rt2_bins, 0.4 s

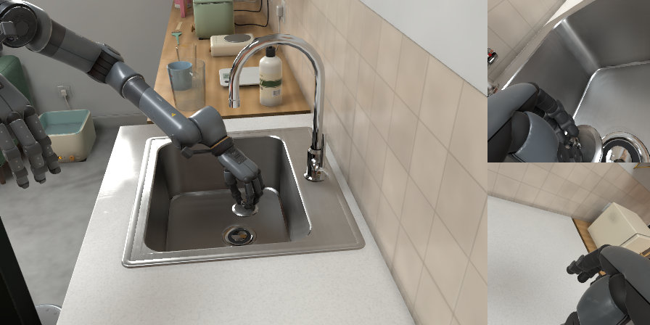R 500 10 1180, 0 0 -100, 100 0 0, 96, tips 17 -13 122, 29 106 124, 6 107 125, -18 107 121. L 489 501 811, 9 1 -100, -99 -7 -9, 12, tips 16 -33 124, 25 -62 124, 6 -60 125, -13 -56 121. Camera 1140 -226 1519, -57 64 -52, 76 65 -4

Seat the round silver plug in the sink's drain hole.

0 128 128 128 128 128 128 0 128 128 128 128 128 128 128 128 128 128 128 128 131 114 79 128 130 117 255 128 123 126 128 130 127 128 129 127 128 128 128
